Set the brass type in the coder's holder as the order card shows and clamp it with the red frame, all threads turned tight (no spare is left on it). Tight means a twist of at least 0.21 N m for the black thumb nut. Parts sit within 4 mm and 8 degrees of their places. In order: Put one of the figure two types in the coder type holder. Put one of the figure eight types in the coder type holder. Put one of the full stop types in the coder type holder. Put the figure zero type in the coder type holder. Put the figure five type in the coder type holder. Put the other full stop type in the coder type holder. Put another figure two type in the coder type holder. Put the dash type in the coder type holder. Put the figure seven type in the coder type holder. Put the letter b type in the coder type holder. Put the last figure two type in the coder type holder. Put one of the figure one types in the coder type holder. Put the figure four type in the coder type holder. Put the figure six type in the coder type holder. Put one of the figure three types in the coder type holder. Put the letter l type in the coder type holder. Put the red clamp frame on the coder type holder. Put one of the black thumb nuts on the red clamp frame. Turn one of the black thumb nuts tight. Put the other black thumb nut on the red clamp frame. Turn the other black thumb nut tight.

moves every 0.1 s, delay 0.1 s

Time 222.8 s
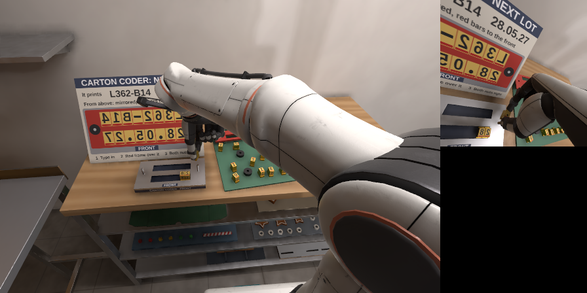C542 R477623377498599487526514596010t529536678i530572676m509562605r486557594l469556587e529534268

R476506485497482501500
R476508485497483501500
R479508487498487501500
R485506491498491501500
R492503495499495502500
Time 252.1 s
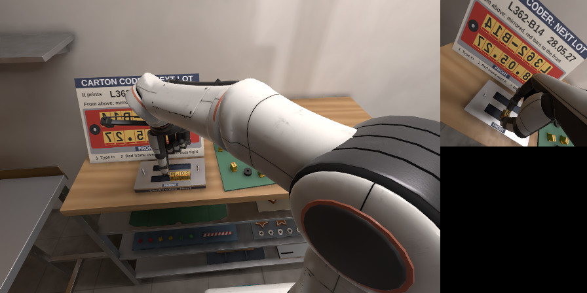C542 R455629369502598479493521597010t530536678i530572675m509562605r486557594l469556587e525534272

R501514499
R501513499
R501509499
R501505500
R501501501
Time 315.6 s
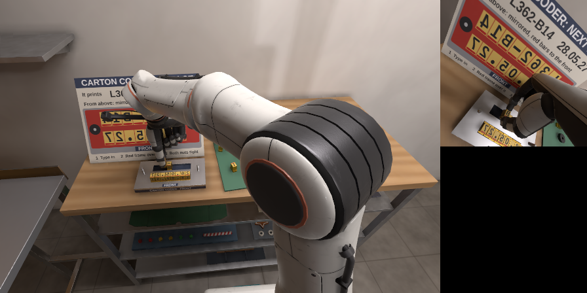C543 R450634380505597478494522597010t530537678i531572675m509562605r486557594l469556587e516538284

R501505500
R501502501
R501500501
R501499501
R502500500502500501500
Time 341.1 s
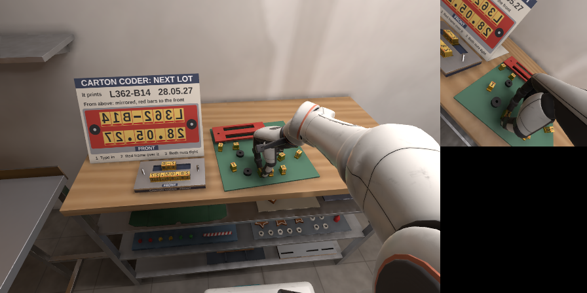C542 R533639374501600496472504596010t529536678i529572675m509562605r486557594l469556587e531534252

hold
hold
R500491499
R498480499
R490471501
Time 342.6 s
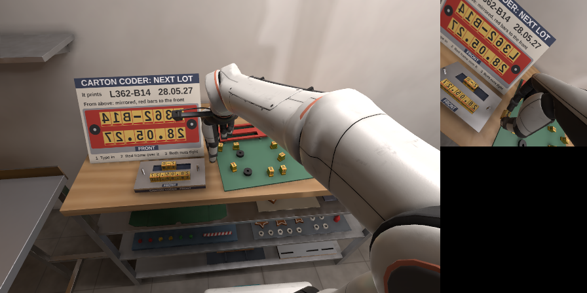C542 R488623377503599488483512598010t529536678i529572675m509562605r486557594l469556587e534534258

R450503503498504501500
R450504503498504501500
R451505503498503501500
R452506503497503501500
R455507502497503501500
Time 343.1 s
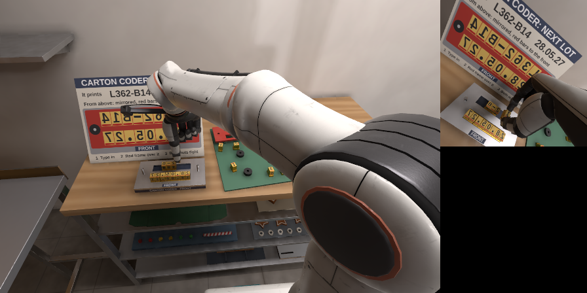C542 R461625379502599483490517598010t529536678i529572675m509562605r486557594l469556587e526535273

R464506502498502501500
R476504501
R490501500500501501500
hold
R501498499
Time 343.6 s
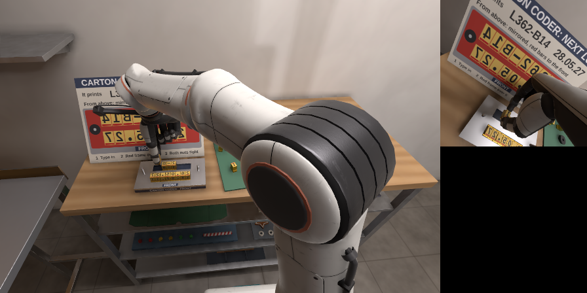C543 R446628380501598480494520598010t529536678i529572675m509562605r486557594l469556587e516537282

hold
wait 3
R502498499
hold
hold
hold
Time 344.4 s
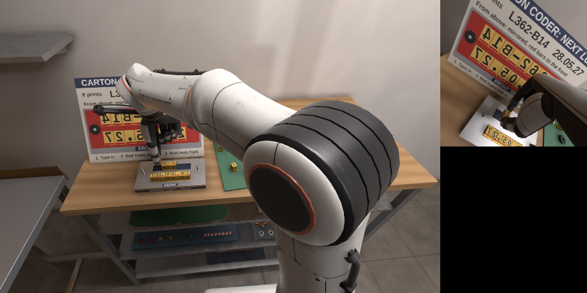C542 R446628380501598480494520598010t529536678i529572675m509562605r486557594l469556587e517537282

R501503500498499500500
R500508500497497500500
R500512500
R501513500
R501512499
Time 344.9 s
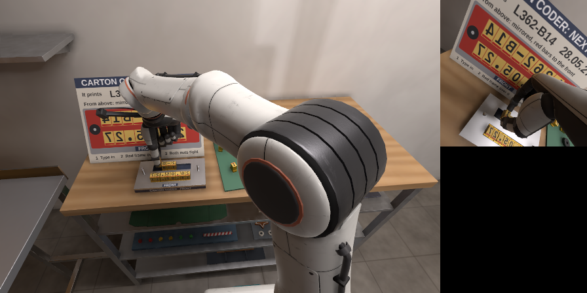C543 R446632380502597477491523597010t529536678i529572675m509562605r486557594l469556587e516538284

R501510499
R501505499
R501501500
R501499501
R501499502
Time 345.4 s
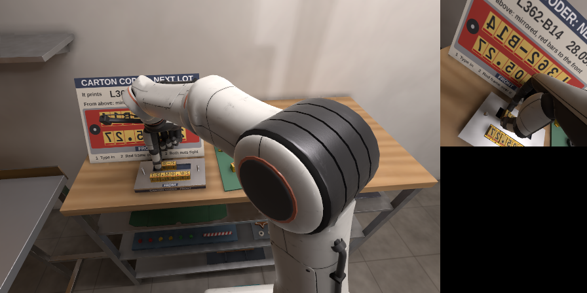C542 R446636380501597477491523597010t529536678i529572675m509562605r486557594l469556587e515538285

R502499500502500500500
R502500498504500501500
R502500497506500501500
R503500496507500500500
R502500496506500500500
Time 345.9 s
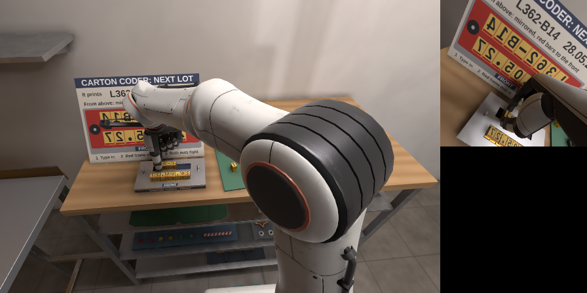C542 R447637380501599485491515598010t529535678i529571675m509562605r486557594l469556587e517537281

R501500497504500501500
R501499498502500500500
R501499498501500500500
hold
hold
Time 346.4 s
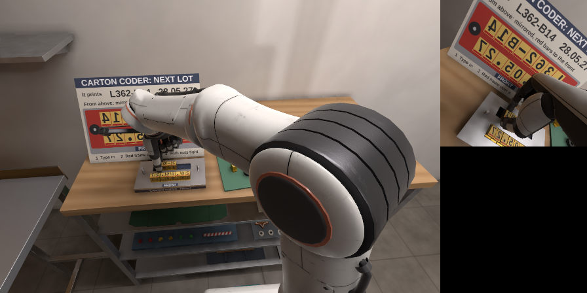C542 R446637379500599489491511599010t529535678i529571675m509562605r486557594l469556587e518537280

Rt502493500i500509502
Rt504488499i500510502
Rt505484499i499510503
Rt501495499i500506502
Rt497503500i501500500
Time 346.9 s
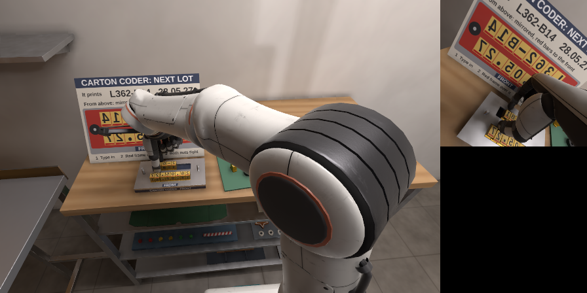C542 R446637379500599489491511599026t533525677i528582678m509562605r486557594l469556587e518537279

Rt494511501i501497500
Rt492515501i501495499
Rt496511501i500497500
Rt501500500
Rt507494499i500501500
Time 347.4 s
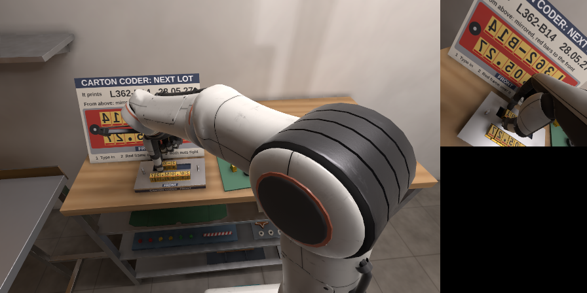C542 R446637379500599489491511599013t526536679i530578677m509562605r486557594l469556587e518537279

Rt510490497i500501500
Rt506492498
R501497500t499499499i500501500
R501489500t494505501
R502478500500501500500t492507501i500501500
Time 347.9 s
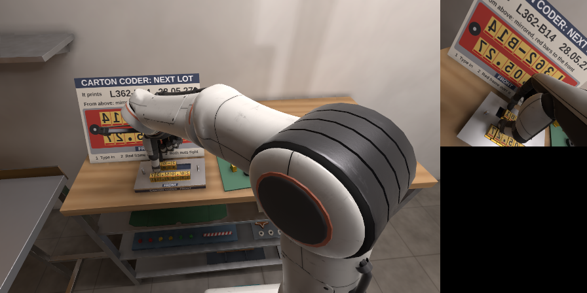C542 R447636379501599489491511599021t533529676i530579677m509562605r486557594l469556587e518537279

R508470501500506500500t496504501i500501501
R514468504500511501500t500501500
R519474506501515502500
R521485506501517501500
R521491506501518501500
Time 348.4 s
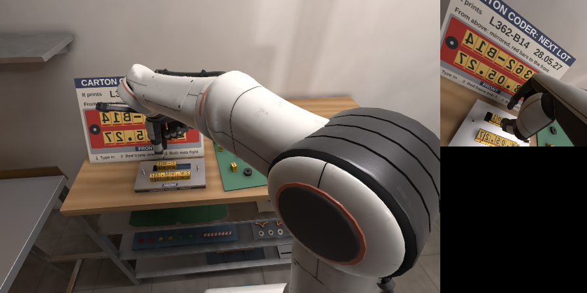C542 R453622382496600491512509599017t529533677i530580678m509562605r486557594l469556587e522535276

R521493507501518501500
R521495506501518501500
R520497505501518501500
R520498505501519500500
R519498506501518500500
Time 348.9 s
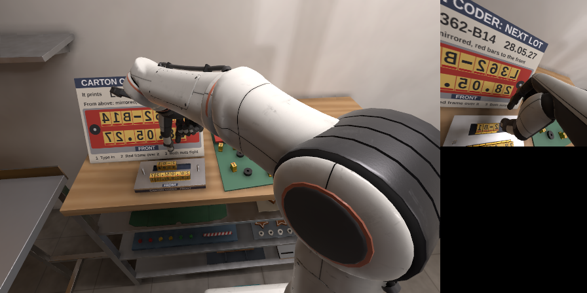C542 R464619385490599496545508589017t529533677i530580678m509562605r486557594l469556587e522535276

R518499506501518500500
R518499505501519500500
R517500504501518500500
R516500504501518500500
R516500504501518500500
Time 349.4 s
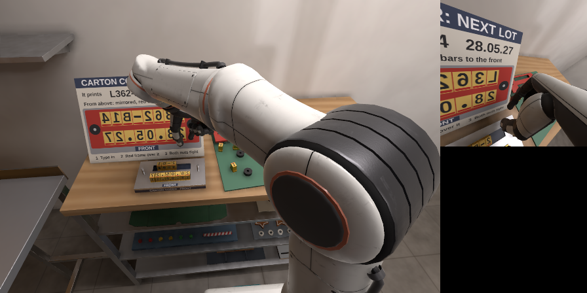C542 R472619388488599501570508571017t529533677i530580678m509562605r486557594l469556587e521536278

R517501505502518499500
R518503505502518499500
R517503505501518500500
R517504504501518500500
R518506505501518499500
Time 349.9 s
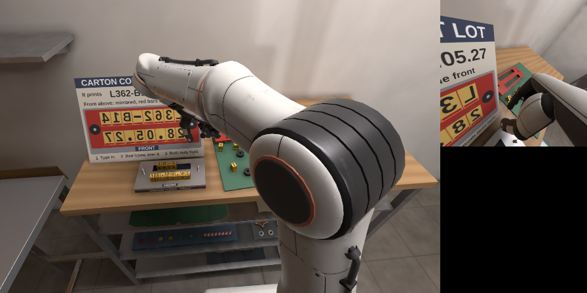C542 R481620392489599508590507542017t529533677i530580678m509562605r486557594l469556587e518537283

R518506505502518499500
R519508505502518499500
R519509506502518499500
R520511506501518499500
R519511506501518499500
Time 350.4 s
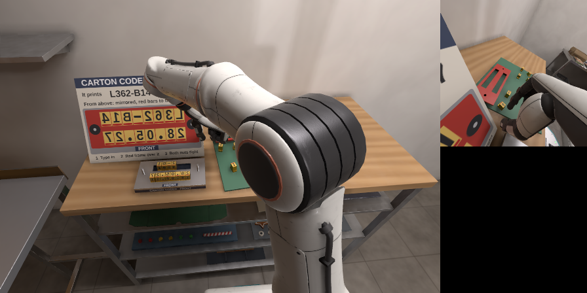C543 R492625395495599515600505505017t529533677i530580678m509562605r486557594l469556587e515541292

R519511505502516499500
R516510504502513499500
R512508503501509499500
R506504501500505500500
hold
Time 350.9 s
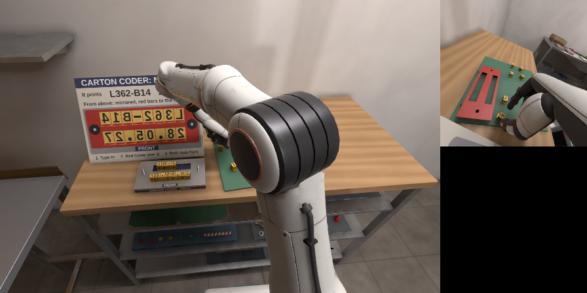C543 R500631398499598518599504483017t529533677i530580678m509562605r486557594l469556587e513544298

R501498499
hold
R501499500
R501504502
R502509503501499500500
R502513503
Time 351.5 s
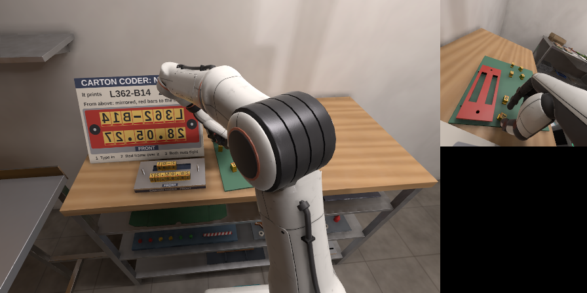C543 R500633399499598518599504484017t529533677i530580678m509562605r486557594l469556587e513544299

R502514501
R502514499
R503511498
R502506498
hold
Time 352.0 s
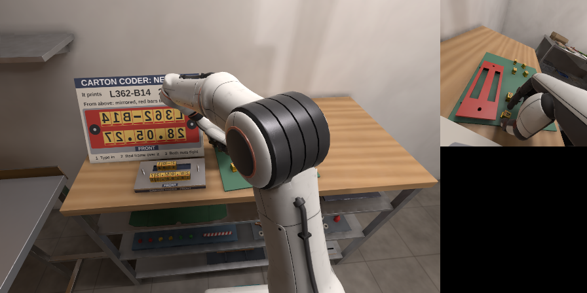C543 R500639399499598518599504484017t529533677i530580678m509562605r486557594l469556587e513545300

hold
hold
Rt500507500i500490496
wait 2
Rt500505500i500496499
Rt499506500i499495498
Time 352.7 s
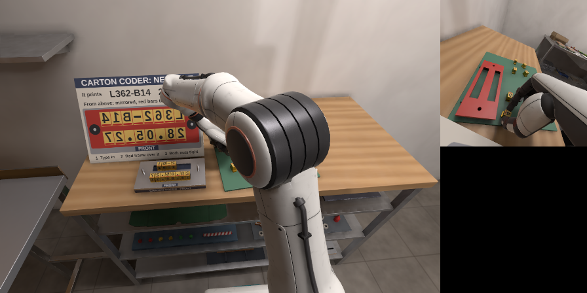C543 R500639399499598518599504484008t529538677i530573675m509562605r486557594l469556587e512545300

Rt500508499i499493497
Rt499509498i498491496
Ri499490495
Rt501507498
hold
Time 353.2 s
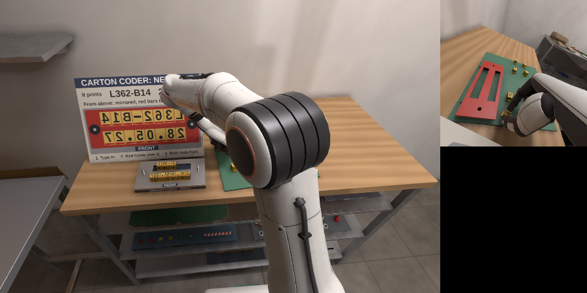C543 R500639399499598518599504484007t528539678i529571675m509562605r486557594l469556587e513545300

hold
hold
R501490500
R501479499
R502468498500497501500
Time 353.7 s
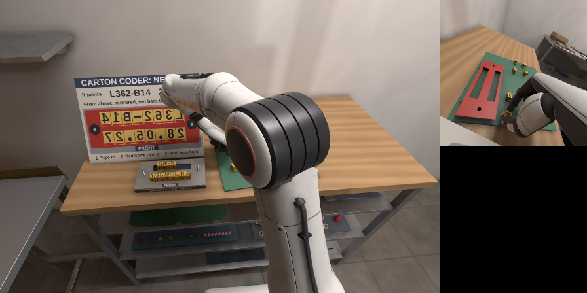C543 R500638399499598518599504484007t529538678i529570674m509562605r486557594l469556587e513545300

R504465496500493501500
R505473494500489501500
R506487492500485500500
R506496492500483500500
R506499492500483501500
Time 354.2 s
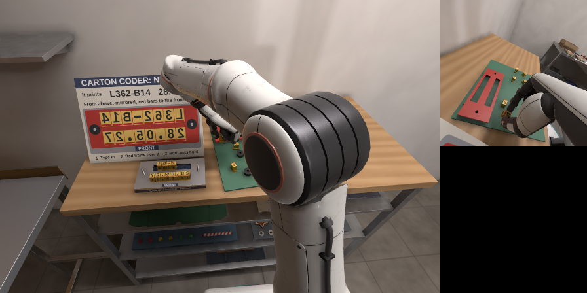C543 R502625397495598517600505501007t529538678i529570674m509562605r486557594l469556587e518540291

R506504492500484501500
R506508492500485501500
R505510493500488501500
R504508494500492501500
R502504496500496500500
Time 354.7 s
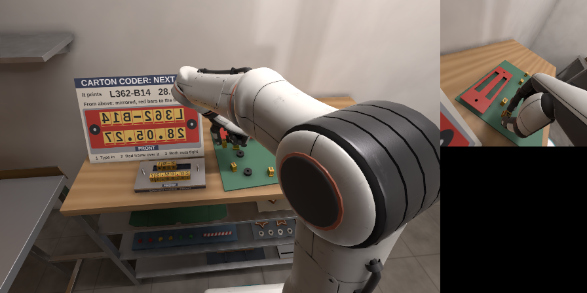C542 R504628393489598515595506530007t529538678i529570674m509562605r486557594l469556587e524536280

hold
hold
hold
R501501501500499502500
R502505501499498504500
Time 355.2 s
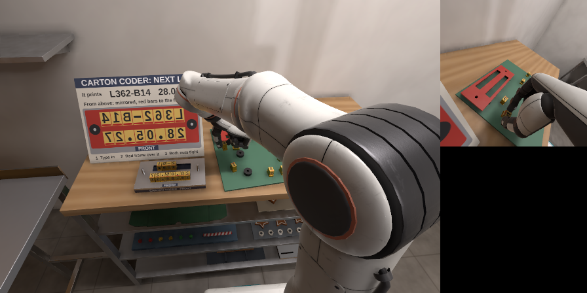C542 R504629393488598514594506533007t529538678i529570674m509562605r486557594l469556587e525535279

R503509500499498505500
R502511500499498504500
R502512500
R501513500500500501500
R501513499
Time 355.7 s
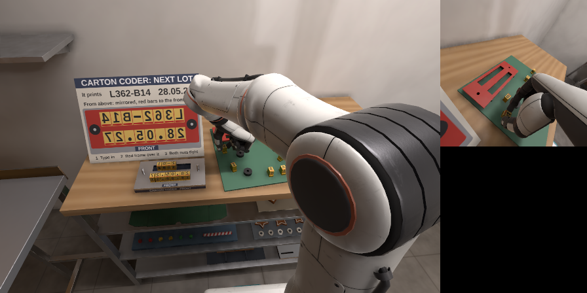C542 R505635393482598512592513536007t529538678i529570674m509562605r486557594l469556587e525536279

R501511499
R501506499
R500501499
hold
hold
